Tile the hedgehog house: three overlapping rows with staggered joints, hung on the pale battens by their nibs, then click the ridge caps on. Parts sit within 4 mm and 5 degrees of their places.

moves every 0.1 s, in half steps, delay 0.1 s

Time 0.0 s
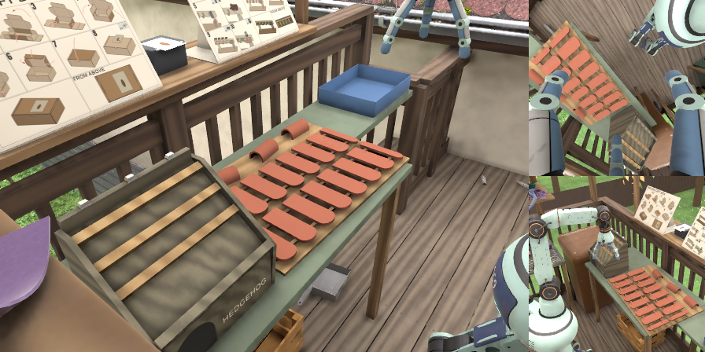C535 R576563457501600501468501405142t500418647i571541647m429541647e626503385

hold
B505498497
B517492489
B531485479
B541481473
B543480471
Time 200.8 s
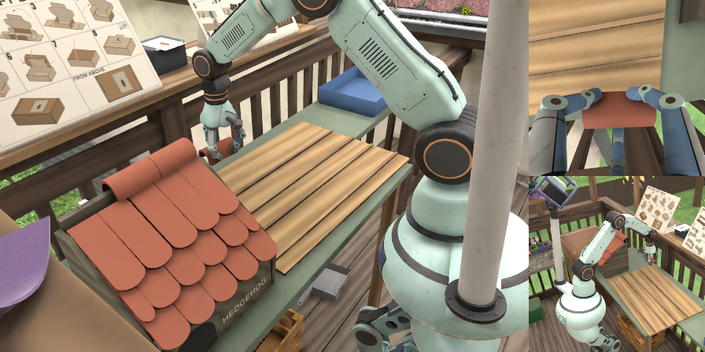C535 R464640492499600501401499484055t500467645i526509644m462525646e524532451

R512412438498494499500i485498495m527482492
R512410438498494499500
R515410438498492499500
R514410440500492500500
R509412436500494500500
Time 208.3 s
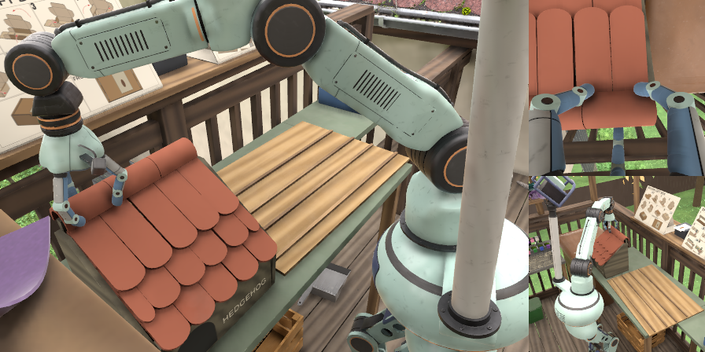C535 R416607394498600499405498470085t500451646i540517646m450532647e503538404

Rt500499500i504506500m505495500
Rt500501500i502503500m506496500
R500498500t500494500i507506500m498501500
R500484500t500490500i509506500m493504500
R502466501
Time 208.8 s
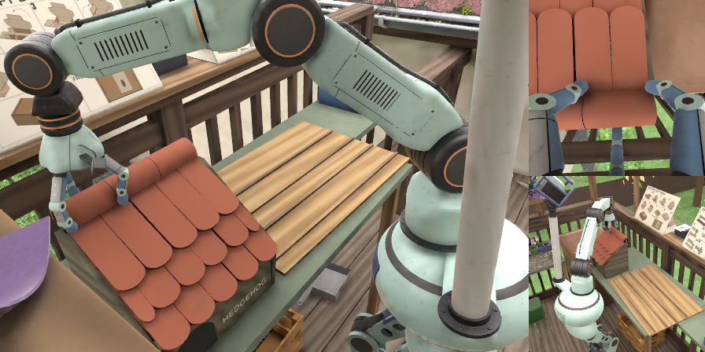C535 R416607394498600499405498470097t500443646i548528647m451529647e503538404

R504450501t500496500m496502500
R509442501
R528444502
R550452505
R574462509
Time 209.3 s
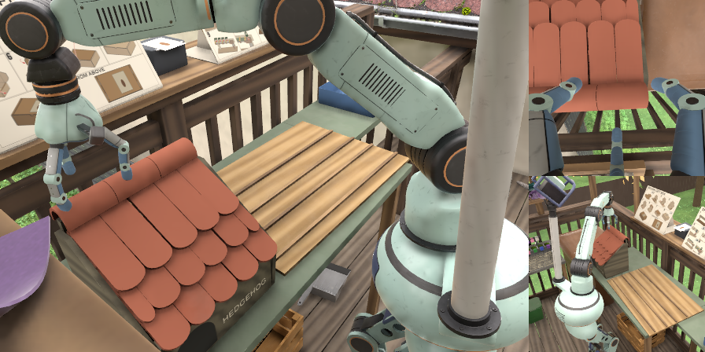C535 R420594395498600499405498470109t500437646i554531646m446532647e506534404

R591470511
R597476510498500499500
R591478508
R569484508
R547490505
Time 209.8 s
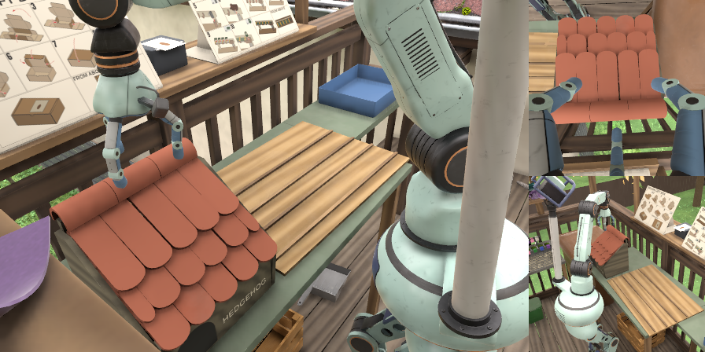C535 R444586397497600498405497470109t500437646i554531646m446531647e529515408

R522496503
hold
R500500500
hold
hold
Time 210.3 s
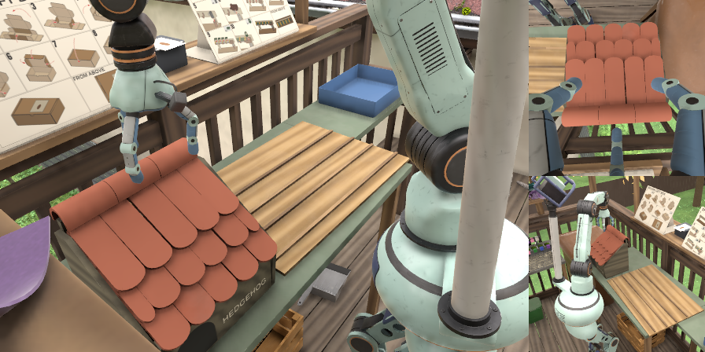C535 R448585397498600498405498470109t500437646i554531646m446531647e535512409

hold
hold
hold
hold
hold
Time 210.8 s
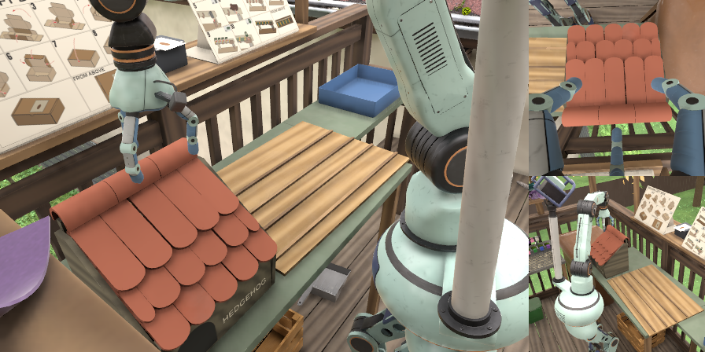C535 R448585397498600498405498470109t500437646i554531646m446531647e535512409

hold
hold
hold
hold
hold
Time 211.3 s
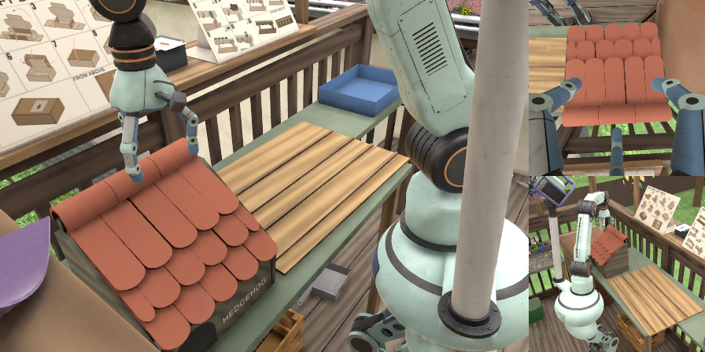C535 R448585397498600498405498470109t500437646i554531646m446531647e535512409

done
